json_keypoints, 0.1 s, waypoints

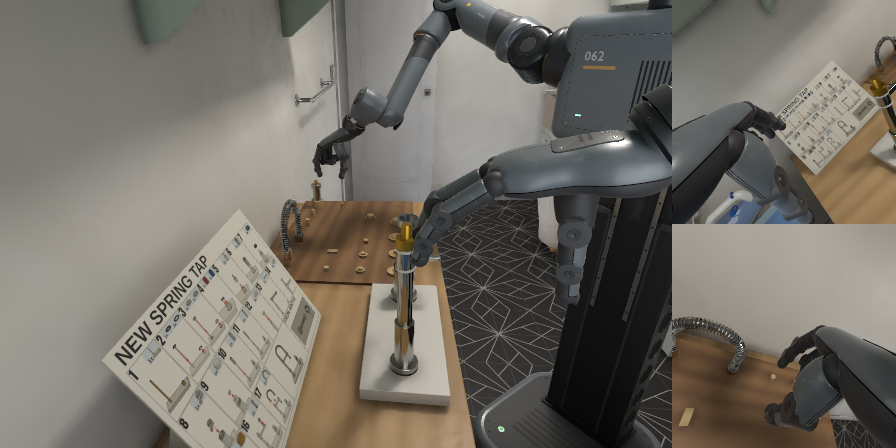R 427 -580 216, 8 2 -100, 47 -88 2, 31, tips 16 14 123, 27 79 125, 6 44 74, -13 40 67. L 717 188 386, 15 -21 -97, -55 79 -26, 96, tips 17 13 122, 29 -106 123, 6 -107 125, -18 -107 121. Base. Camera 983 374 570, -46 -78 -42, -85 53 -6
{"right": {"points": [416.8, -582.5, 335.1, 414.7, -557.9, 215.0, 438.4, -602.8, 216.1], "thumb": [16.2, 14.1, 123.1], "index": [26.5, 79.3, 124.5], "middle": [5.6, 43.6, 74.4], "ring": [-13.1, 40.1, 66.9]}, "left": {"points": [699.0, 213.9, 502.2, 685.4, 234.4, 371.2, 748.9, 142.2, 401.6], "thumb": [16.9, 12.7, 121.9], "index": [29.1, -106.0, 123.5], "middle": [5.6, -106.9, 124.6], "ring": [-18.0, -107.0, 121.0]}, "base": [0.0, 0.0, 0.000]}

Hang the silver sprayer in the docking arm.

{"right": {"points": [393.2, -649.4, 312.7, 392.8, -626.4, 192.2, 408.7, -675.0, 193.7], "thumb": [16.2, 13.8, 123.1], "index": [26.2, 79.5, 124.5], "middle": [5.6, 43.6, 73.6], "ring": [-13.3, 40.1, 65.4]}, "left": {"points": [699.6, 214.1, 502.3, 685.6, 234.0, 371.3, 749.4, 142.1, 401.8]}}
